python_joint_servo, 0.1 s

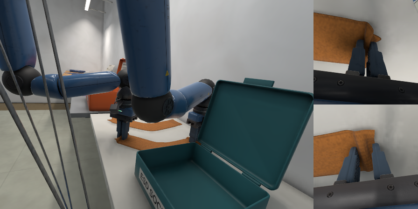R joints 11 9 92 0 -101 105, 484 -297 14, 0 0 -100, 89 -45 0, 25. L joints -49 -1 105 0 -103 55, 309 -46 14, 0 0 -100, -11 99 0, 10. Torso joints 679. Base. Camera -133 -395 286, 87 43 -23, 46 -88 13
right.servo_j([0.199, 0.158, 1.613, -0.001, -1.768, 1.840])
right.gripper.move(0.025)
left.servo_j([-0.849, -0.021, 1.826, 0.004, -1.803, 0.961])
left.gripper.move(0.010)
torso.move(0.679)
base.move(0.000, 0.000, 0.000)

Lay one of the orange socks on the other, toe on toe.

right.servo_j([0.196, 0.145, 1.620, 0.001, -1.771, 1.843])
right.gripper.move(0.015)
left.servo_j([-0.858, -0.007, 1.803, 0.004, -1.793, 0.970])
left.gripper.move(0.005)
